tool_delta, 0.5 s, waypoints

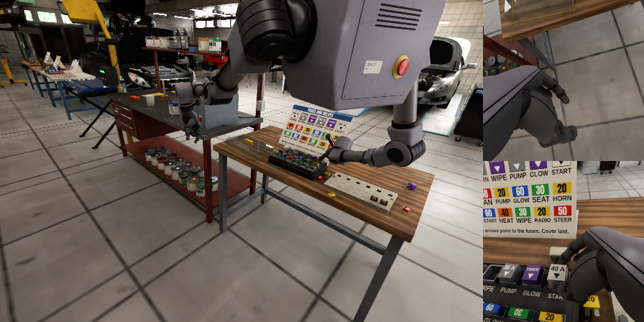R 479 555 1144, -46 77 44, 78 11 62, 11, tips 16 28 124, 22 64 125, 5 44 63, -12 43 56, -28 41 51. L -225 414 1020, -11 82 -57, -37 -56 -74, 24, tips 15 -20 124, 23 -73 125, 5 -44 74, -11 -40 66, -27 -38 59. Base. Camera 631, 2 46 89, 100 -4 0

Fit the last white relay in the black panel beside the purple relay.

R493501508500500500489t506530488i498471487m500500500r500500500l500500500 L500500500500500500501t500500500i500500500m500500501r500500500l500500499 B500500500
